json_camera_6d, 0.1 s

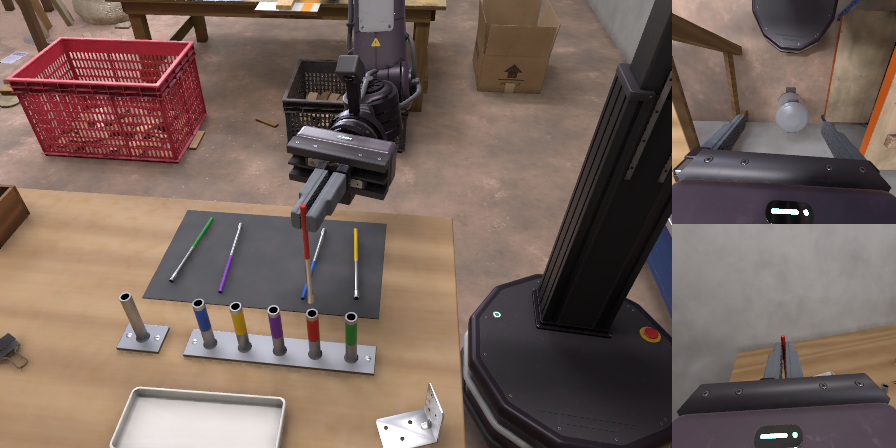R -27 -8 507, -35 63 -70, -93 -23 27, 5. L 466 66 484, 2 74 67, 98 11 -15, 110. Camera 558, -2 -74 -67
{"right": {"position": [-0.027, -0.008, 0.507], "rotation": [-0.014, -0.747, -0.665, -0.935, -0.226, 0.273], "gripper": 0.005}, "left": {"position": [0.466, 0.066, 0.484], "rotation": [0.186, -0.661, 0.727, 0.982, 0.109, -0.153], "gripper": 0.110}}

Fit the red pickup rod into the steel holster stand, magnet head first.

{"right": {"position": [-0.027, -0.005, 0.510], "rotation": [-0.014, -0.747, -0.665, -0.935, -0.226, 0.274], "gripper": 0.000}, "left": {"position": [0.466, 0.066, 0.484], "rotation": [0.186, -0.661, 0.727, 0.982, 0.109, -0.152], "gripper": 0.110}}
